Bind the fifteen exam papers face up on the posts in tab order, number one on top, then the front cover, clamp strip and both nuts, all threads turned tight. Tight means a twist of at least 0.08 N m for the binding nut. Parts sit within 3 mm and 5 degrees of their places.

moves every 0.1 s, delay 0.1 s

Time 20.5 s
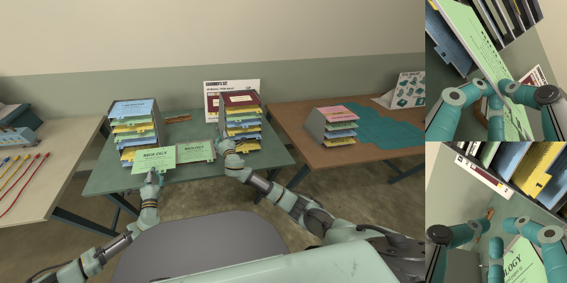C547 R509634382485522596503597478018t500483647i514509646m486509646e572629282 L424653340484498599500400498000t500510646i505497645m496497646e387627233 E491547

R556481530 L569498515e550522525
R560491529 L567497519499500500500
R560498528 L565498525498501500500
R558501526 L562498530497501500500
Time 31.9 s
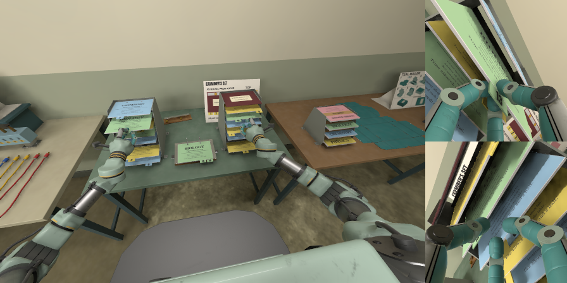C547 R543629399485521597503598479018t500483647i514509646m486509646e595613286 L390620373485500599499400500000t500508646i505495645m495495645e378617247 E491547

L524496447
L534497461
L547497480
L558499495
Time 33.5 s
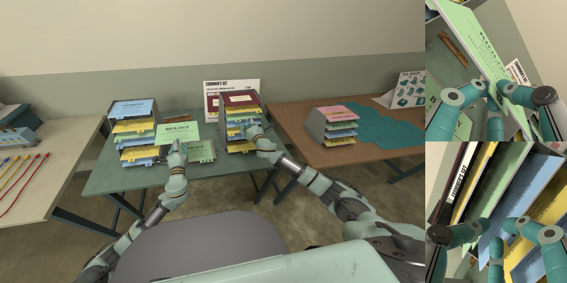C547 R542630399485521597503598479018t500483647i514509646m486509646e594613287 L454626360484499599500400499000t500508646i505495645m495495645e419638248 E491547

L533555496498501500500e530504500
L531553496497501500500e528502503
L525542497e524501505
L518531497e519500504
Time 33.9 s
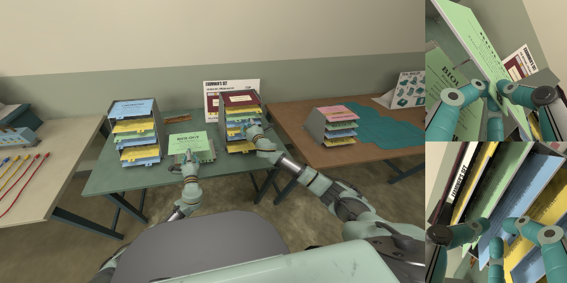C547 R542630399485521597503598479018t500483647i514509646m486509646e594613287 L465644359485502599500400502000t500508646i505495645m495495645e429640247 E491547

L510517498e512500504
L505508498e506500503
Le503500503
hold
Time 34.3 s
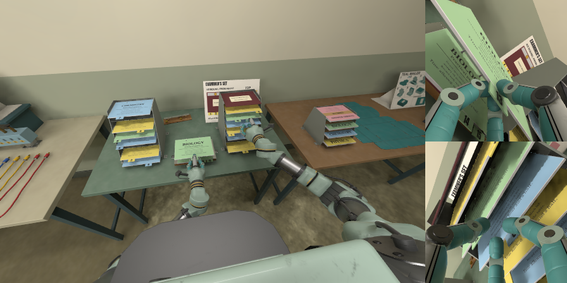C547 R542630399485521597503598479018t500483647i514509646m486509646e594613287 L470652359485503599500400503000t500508646i505495645m495495645e433640248 E491547

hold
hold
L499498499
hold
L497498499
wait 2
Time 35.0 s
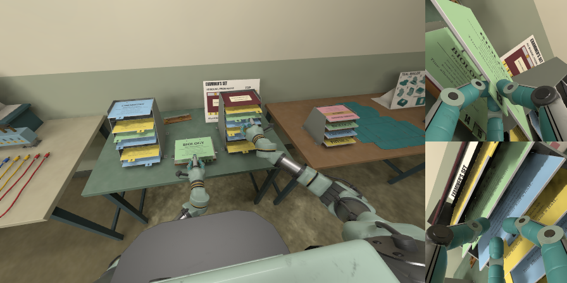C547 R542630399485521597503598479018t500483647i514509646m486509646e594613287 L470652359485503599500400503000t500508646i505495645m495495645e433640248 E491547

hold
hold
L499499503500499499500
L498500509
L497501517
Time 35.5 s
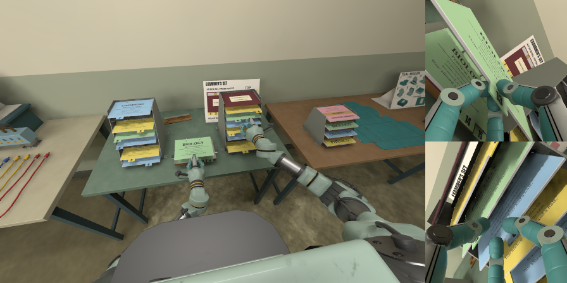C547 R542630399485521597503598479018t500483647i514509646m486509646e594613287 L470652359485503599500400503000t500508646i505495645m495495645e433640248 E491547

L496503523499500499500
L497504522
L497505518
L498506511
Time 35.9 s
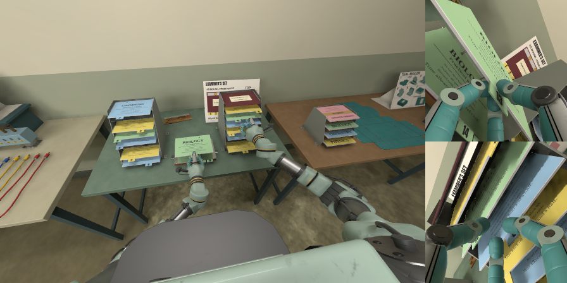C547 R542630399485521597503598479018t500483647i514509646m486509646e594613287 L469654366485504599498400504000t500508646i505495645m495495645e435639253 E491547

L498506506
L499505502
L499504500
L499502499
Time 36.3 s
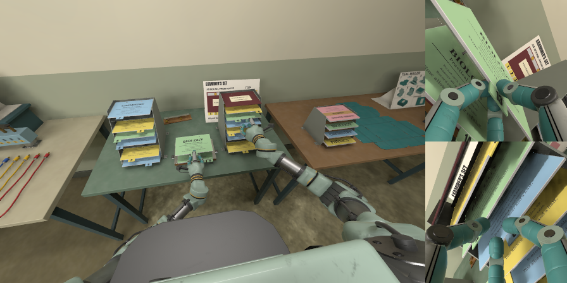C547 R542630399485521597503598479018t500483647i514509646m486509646e594613287 L469656369485505599498400504000t500508646i505495645m495495645e436638256 E491547

hold
hold
hold
R498498504 L499502499499499500500
R497498510 L499507499497499500500
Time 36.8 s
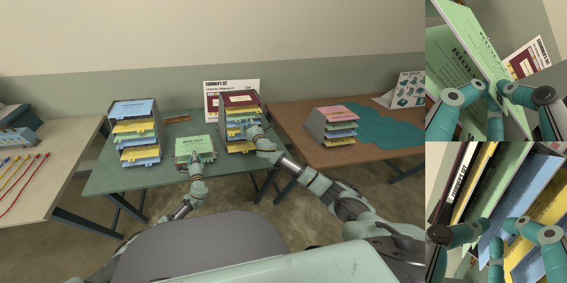C547 R542630399485521597503598479018t500483647i514509646m486509646e594613287 L469657369485505599498400504000t500508646i505495645m495495645e436638256 E491547

R495498520 L499514499493500499500
R494498527 L499519499490500498500
R494499527 L499519499487500498500
R495498522t500505500i497498500m503498500 L499516499485500497500
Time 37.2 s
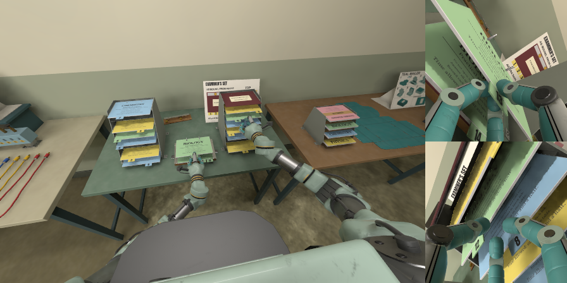C547 R541630405485521597503598479018t500483647i514509646m486509646e591612290 L469661369484510598498401510000t500508646i505495645m495495645e437638256 E491547

R497498513i496497500 L499510499486500498500
R498498504t500505500m504497500 L500506498488500498500t500477484i473517476m527517476
R499498497503500500500t500505500i496497500m504497500 Lt500492496i490506494m510506494
R500498491506500500500t500505500i496497500m504497500 Lt500501500i501500500m499500500
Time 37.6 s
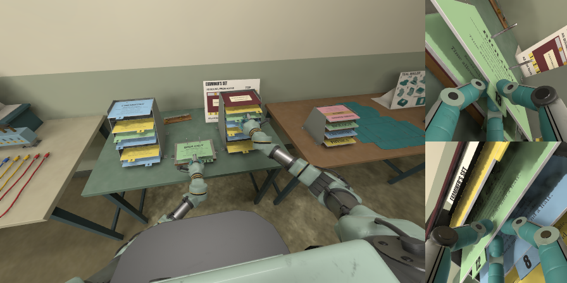C547 R541630410485521597503598479010t500488647i511507647m488507646e588611294 L469666369484525595495403525000t500508646i505495645m495495645e437638256 E491547

R501497483511500501500t500500499i495497500m505497500 L500499494t500502500i502499500m498499500
R503495475515500502500i494496499m505497499 L501498489t500502499
R505495463516500503500i494496499m506496499 L502498479t500501499
R507494457514500502500t500509497i492494495m508495495 L504498472
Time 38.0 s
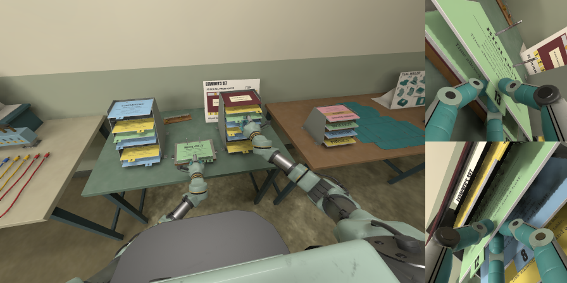C547 R541629407485512598502599488005t500488647i508505648m492505647e587616289 L469666367485529595495404528005t500512646i508494646m493494646e437638255 E491547

R506495464510500501500t500521489i478487482m522487483e494528460 L503498475
R503496478t500531480i467481467m532481468e489521474 Li502500500m498500500
R501497489t500532477i466479463m534480464e485517483 L500498493t500503501i505498500m495498500
R503498479i466479464 L498495490t500505501i507498501m493498501
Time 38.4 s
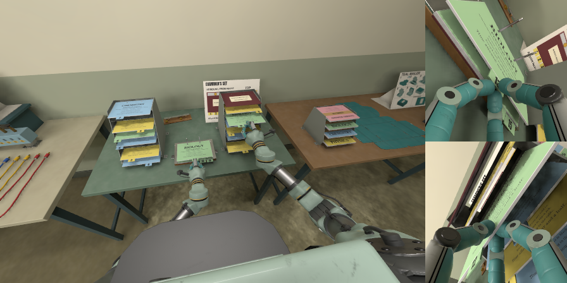C547 R543628396485500599500600500000t500490646i505504646m495504646e586626276 L470666361485529595495404528005t500512646i508494646m492494646e437640249 E491547

R505497460501500501500 L495491481
R506497442 L485484479501500500500
R504495436m533479465 L473478484
R491495443 L458472497502500500500
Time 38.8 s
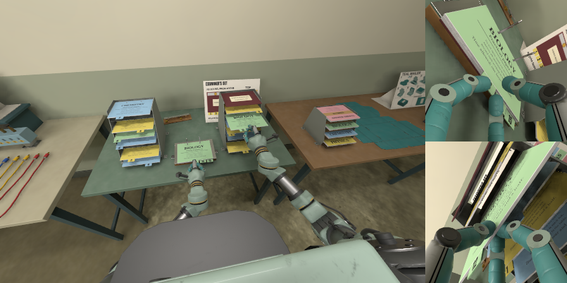C547 R544628389485499599500600501000t500491646i505504646m495504646e588629266 L470665357485529595495404528016t500517647i514492647m486492647e435641244 E491547

R475496455 L448469507503500500500
R455498469 L441467515
R441499479 L439466517503500501500
R433499485 L438465517503500501500
